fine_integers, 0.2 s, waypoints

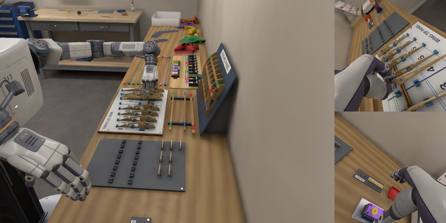R 450 -396 263, 0 -1 -100, 100 0 0, 96, tips 15 -12 123, 21 106 124, 4 106 125, -13 107 122, -28 104 102. L 519 344 78, 0 -5 -100, 0 100 -5, 0, tips 15 -40 124, 24 -54 125, 7 -53 125, -10 -42 56, -22 -42 51. Base. Camera 691 -707 646, -6 84 -54, 100 7 1
45001,-39626,26277,22167,22153,-34,9600,1495,-1203,12307,2111,10564,12424,395,10632,12533,-1254,10667,12163,-2812,10436,10223,51923,34435,7797,47,-31403,778,0,1508,-4007,12385,2352,-5359,12518,696,-5330,12497,-1009,-4203,5628,-2173,-4151,5132,0,0,0

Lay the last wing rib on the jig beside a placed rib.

45074,-39572,26276,22225,22212,0,9600,1492,-1201,12307,2112,10562,12425,393,10631,12533,-1256,10666,12164,-2813,10435,10223,51929,34730,5383,42,-31380,647,51,1693,-5256,11883,2239,-4671,12219,581,-4760,12171,-964,-4087,5746,-2085,-4024,5256,3,107,0
